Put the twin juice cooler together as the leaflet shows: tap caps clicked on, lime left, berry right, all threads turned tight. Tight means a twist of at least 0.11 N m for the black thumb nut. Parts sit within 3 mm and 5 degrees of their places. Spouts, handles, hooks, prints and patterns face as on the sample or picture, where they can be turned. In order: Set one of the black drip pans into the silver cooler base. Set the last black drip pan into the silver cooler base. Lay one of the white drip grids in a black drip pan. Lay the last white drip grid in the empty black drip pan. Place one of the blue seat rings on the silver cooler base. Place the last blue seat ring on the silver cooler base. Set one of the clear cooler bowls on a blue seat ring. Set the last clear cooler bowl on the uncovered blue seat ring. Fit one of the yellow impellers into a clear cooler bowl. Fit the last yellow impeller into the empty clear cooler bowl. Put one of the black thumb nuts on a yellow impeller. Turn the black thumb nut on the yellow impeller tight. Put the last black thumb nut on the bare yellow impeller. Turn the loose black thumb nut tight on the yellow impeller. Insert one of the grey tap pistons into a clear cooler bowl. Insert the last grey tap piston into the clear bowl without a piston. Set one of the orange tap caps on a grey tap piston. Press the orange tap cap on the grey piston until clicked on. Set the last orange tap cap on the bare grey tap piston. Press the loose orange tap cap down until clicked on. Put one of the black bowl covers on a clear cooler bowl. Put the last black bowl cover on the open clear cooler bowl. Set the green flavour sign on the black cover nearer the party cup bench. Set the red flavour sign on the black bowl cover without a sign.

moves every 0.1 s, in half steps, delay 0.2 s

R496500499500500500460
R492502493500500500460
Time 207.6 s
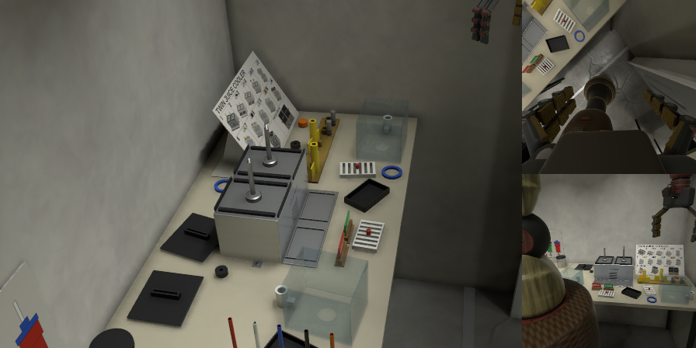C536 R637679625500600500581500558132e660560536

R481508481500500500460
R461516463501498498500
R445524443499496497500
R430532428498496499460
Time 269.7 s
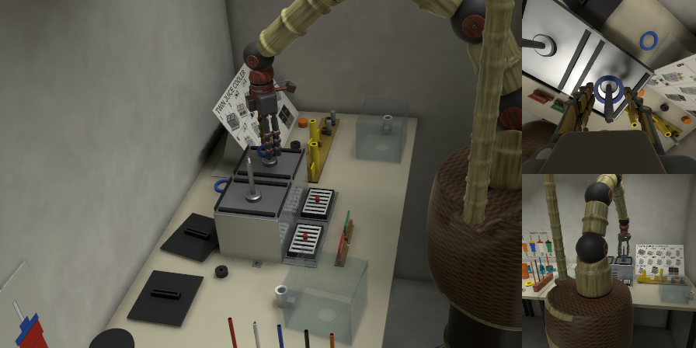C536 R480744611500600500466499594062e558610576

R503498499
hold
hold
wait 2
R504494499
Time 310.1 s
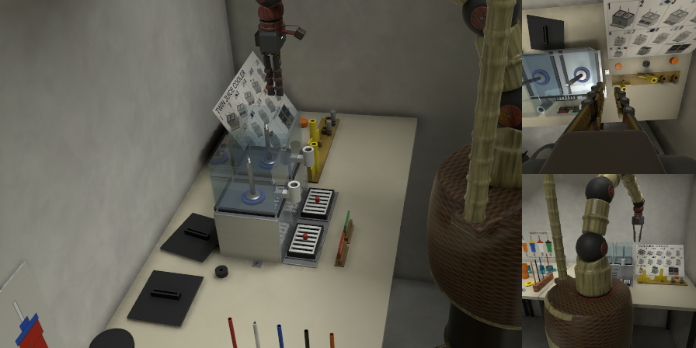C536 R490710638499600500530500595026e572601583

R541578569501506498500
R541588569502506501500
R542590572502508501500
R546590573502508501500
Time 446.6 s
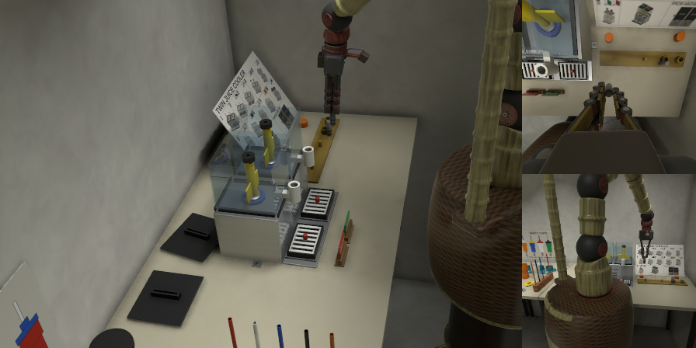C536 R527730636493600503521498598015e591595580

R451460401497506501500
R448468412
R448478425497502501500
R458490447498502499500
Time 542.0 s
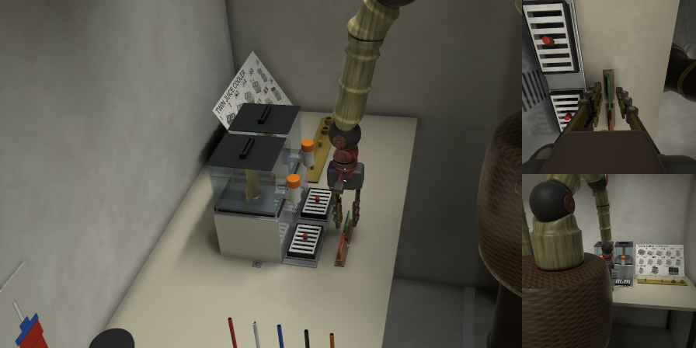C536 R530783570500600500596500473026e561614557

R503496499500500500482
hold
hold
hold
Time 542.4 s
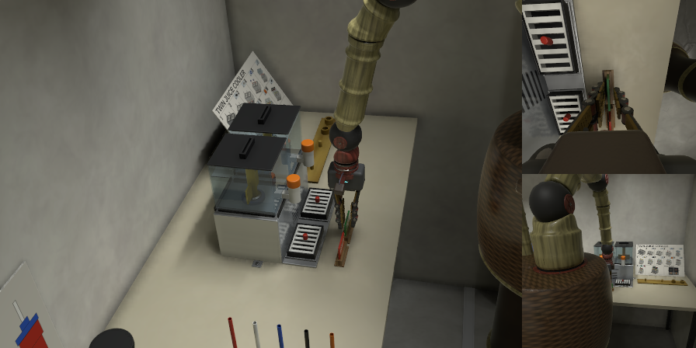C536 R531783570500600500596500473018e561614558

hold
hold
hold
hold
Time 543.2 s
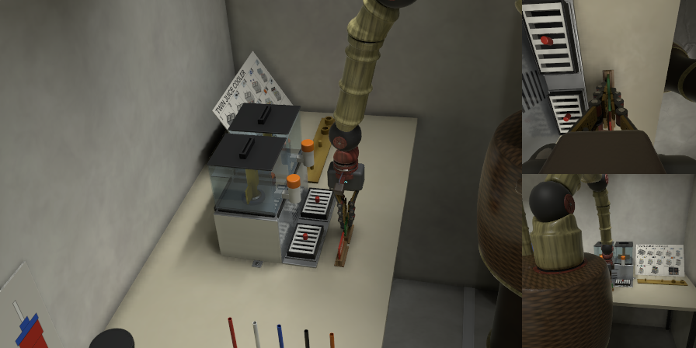C536 R530783570500600500596500473003e561614558

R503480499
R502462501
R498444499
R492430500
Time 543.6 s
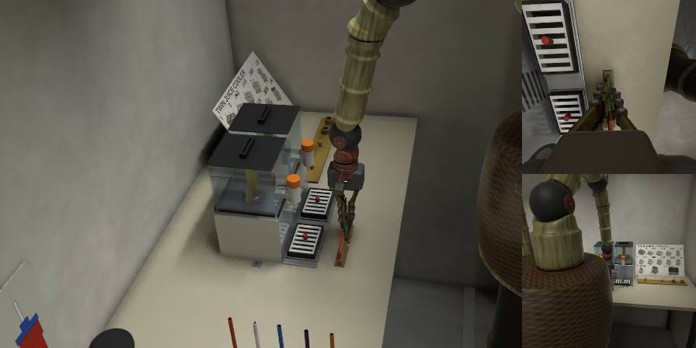C536 R530782570500600500596500473003e561613557

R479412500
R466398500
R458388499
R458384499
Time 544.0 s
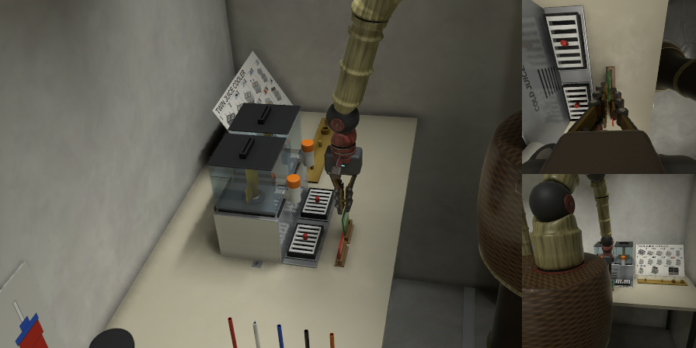C536 R528768570499600500596501473005e565601555

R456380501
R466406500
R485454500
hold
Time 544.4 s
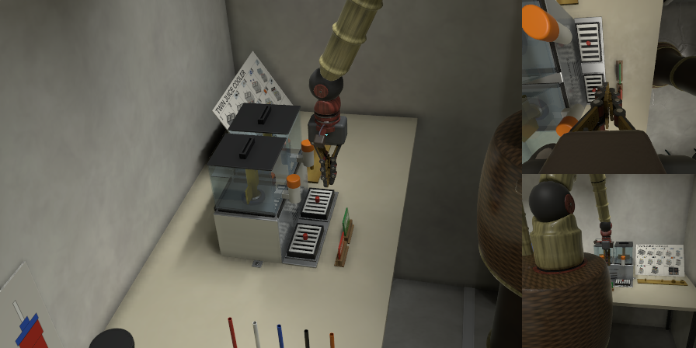C536 R518743570499600500596501473000e571584550

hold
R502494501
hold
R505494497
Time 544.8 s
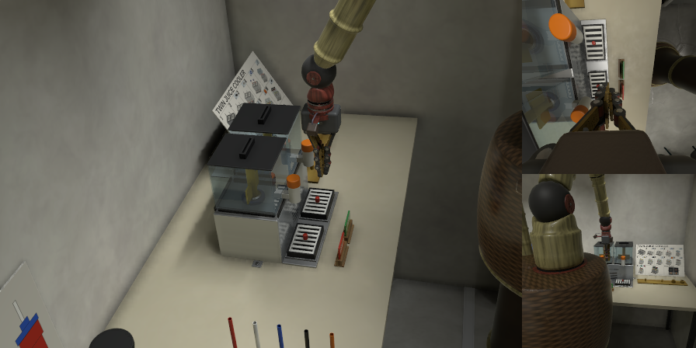C536 R516738570500600500596500473000e572582549

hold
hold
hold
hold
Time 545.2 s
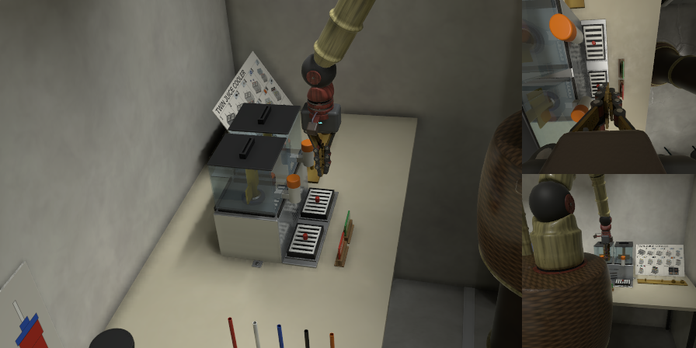C536 R516737570500600500596500473000e573581548

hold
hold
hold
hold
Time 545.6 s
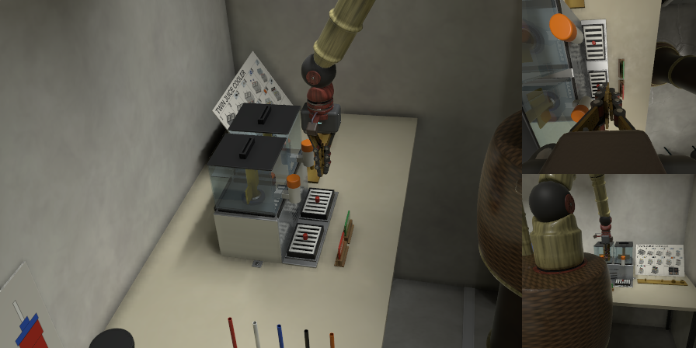C536 R516737570500600500596500473000e572581549

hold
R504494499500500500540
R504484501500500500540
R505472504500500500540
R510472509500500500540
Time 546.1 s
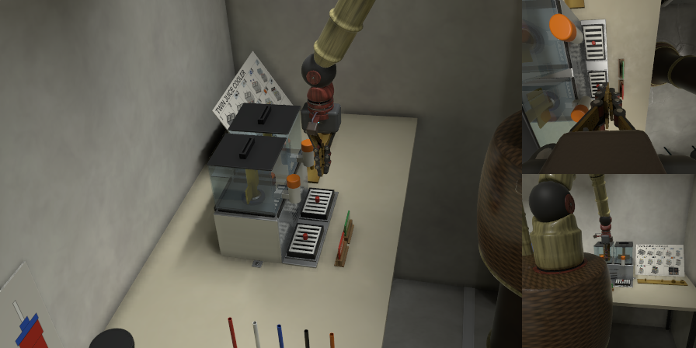C536 R516737570500600500596500473000e573581548

R514484515499500502540
R517512518499500502540
R522542517500500500539
R528570511
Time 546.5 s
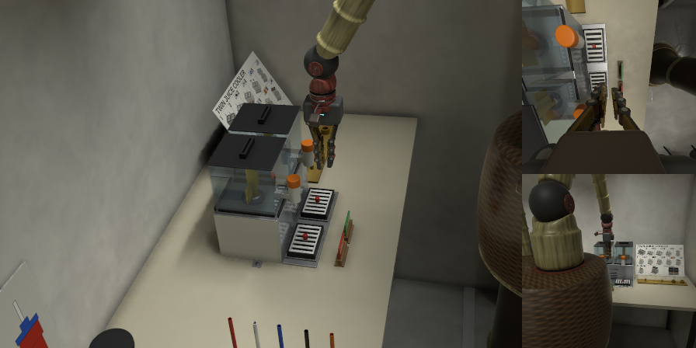C536 R518733573499600500596501473015e575578549

R530586503
R534596492
R536596484
R533586483
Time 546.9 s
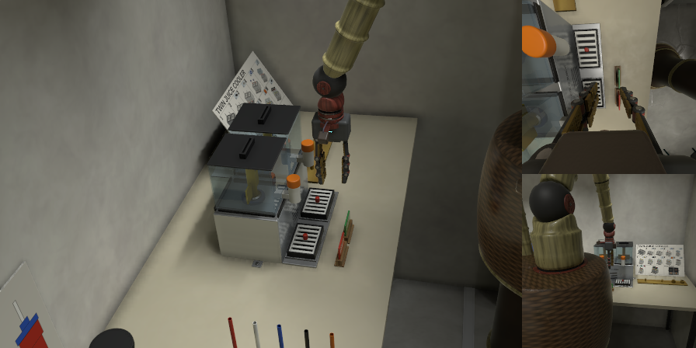C536 R523750575500600499596500473050e571587554

R528574484
R521552488
R516534490
R508516496
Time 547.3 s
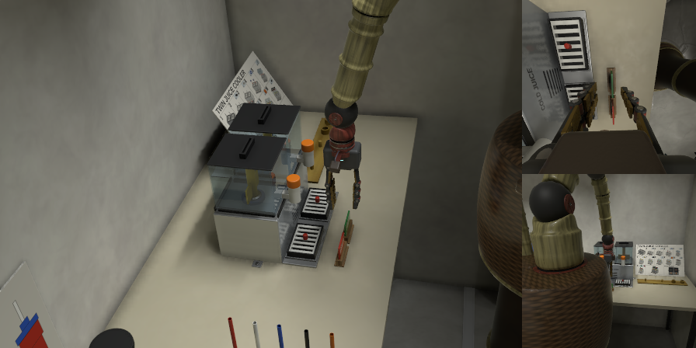C536 R529769571500600499596500473050e566601556

R508510496
R504502499
hold
hold
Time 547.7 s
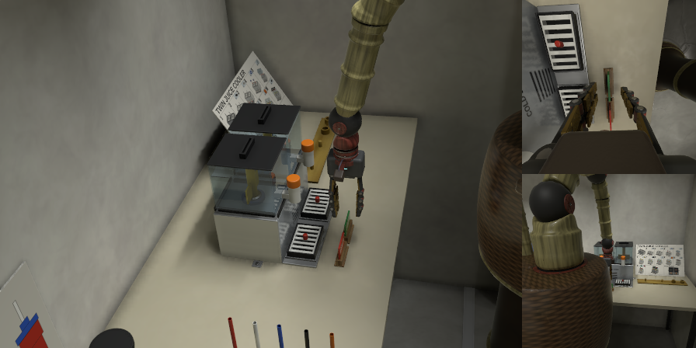C536 R531773571500600500596500473050e564605556

hold
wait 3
R503508497502500501468
R503520497
R503532497
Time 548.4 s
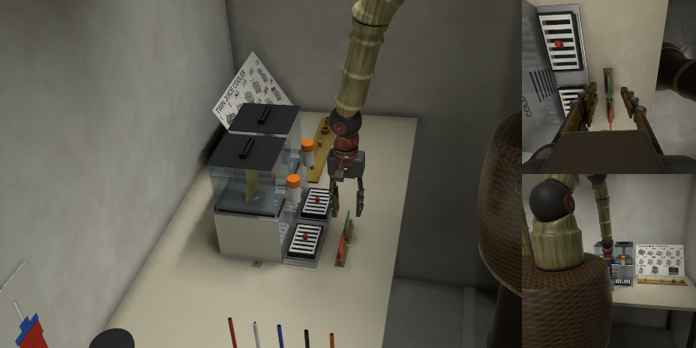C536 R531774571500600500596500473050e564605557

R503536499
R503530499500500500500
R504518499
R502506501
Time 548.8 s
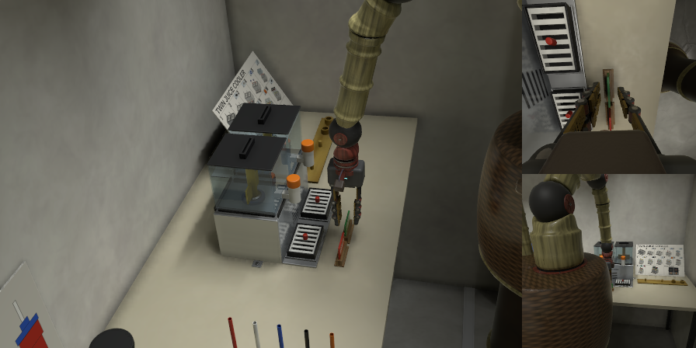C536 R531781570500600500596500473032e562611557

hold
hold
R503496499500500500482
hold
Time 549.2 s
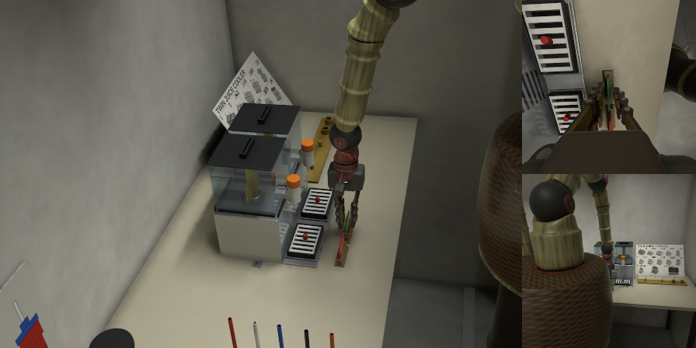C536 R531783570500600500596500473018e561614557

hold
hold
hold
hold
hold
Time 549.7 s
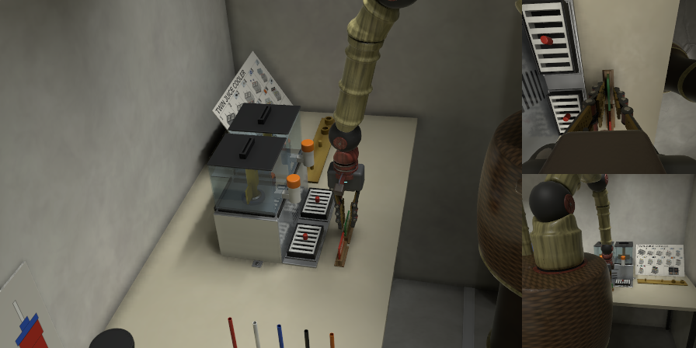C536 R530783570500600500596500473017e561614557

hold
hold
hold
hold
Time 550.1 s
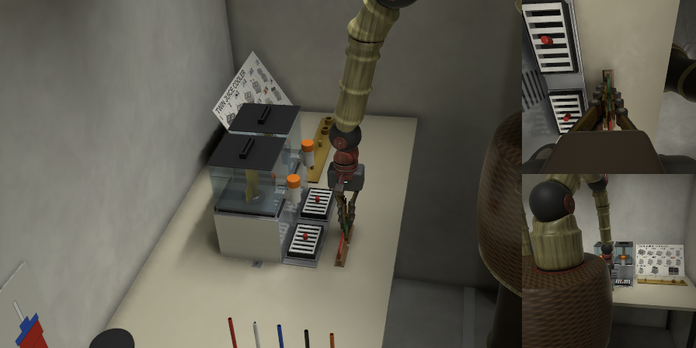C536 R530783570500600500596500473004e561614557

hold
hold
hold
R504480499
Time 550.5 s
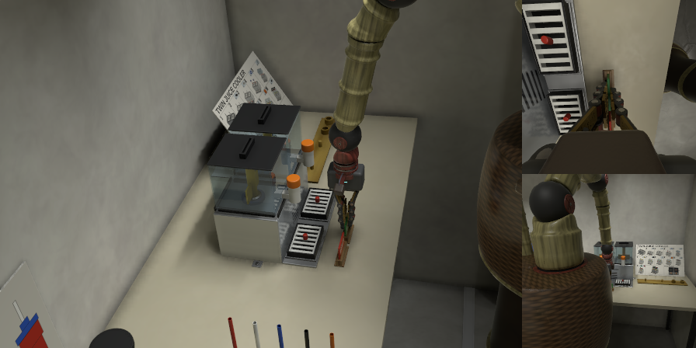C536 R530783570500600500596500473003e561614557

R503462499
R498444499
R492430500
R477414501
